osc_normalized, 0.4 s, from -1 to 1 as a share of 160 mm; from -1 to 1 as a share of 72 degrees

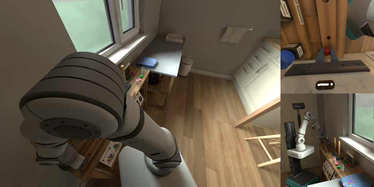R 162 404 34, 0 1 -100, -62 -79 -1, 18. Base. Camera 0 128 643, 65 -20 -73, -29 -96 0

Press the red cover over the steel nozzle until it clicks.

[0.095, 0.080, 0.379, 0.000, 0.000, 0.000, 1.00, 0.000, 0.000, 0.000]
